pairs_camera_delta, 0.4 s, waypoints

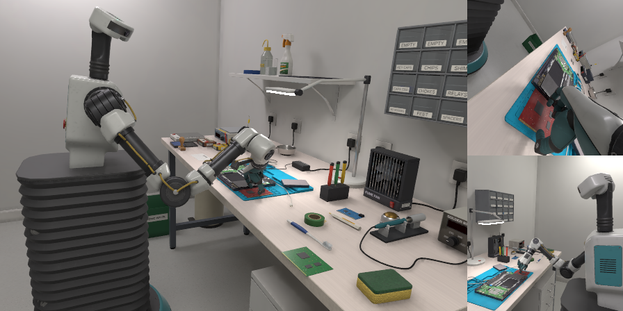R 83 134 1237, 23 90 36, -42 -24 88, 33, tips 14 15 114, 15 81 114, 6 44 70, -10 41 63, -21 39 57. Camera 460, 4 -97 -26

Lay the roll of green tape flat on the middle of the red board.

position x=+0 y=-6 z=-2 grip=+13 thumb thumb_x=+0 thumb_y=-10 thumb_z=+9 index index_x=+0 index_y=+8 index_z=+10 middle middle_x=+0 middle_y=+0 middle_z=+3 ring ring_x=+0 ring_y=+0 ring_z=+3 little little_x=+0 little_y=+0 little_z=+2
